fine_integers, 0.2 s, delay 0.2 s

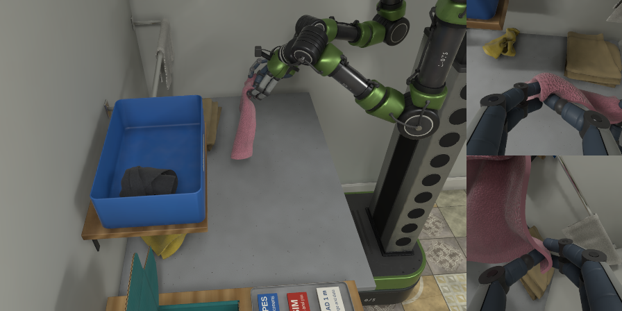R 488 -73 301, 94 9 -34, 34 -49 81, 0, tips 0 -6 141, 12 7 144, -12 6 144. L 495 66 339, 60 -2 -80, -2 -100 1, 0, tips 0 7 142, 12 -10 145, -12 -9 144. Base. Camera 574 1041 1001, -1 -73 -68, -100 4 -3
48798,-7342,30091,18763,11775,13898,0,0,-621,14137,1152,702,14374,-1151,609,14396,49530,6555,33897,29708,-227,9870,0,0,656,14151,1151,-1017,14535,-1151,-884,14449,0,0,0

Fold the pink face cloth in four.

48463,-7435,31171,17051,13859,13103,10,0,849,13338,1152,-337,13910,-1151,-581,13796,48766,7381,33212,29735,-176,9970,0,0,-846,13347,1152,441,13893,-1152,470,13847,0,2,-2
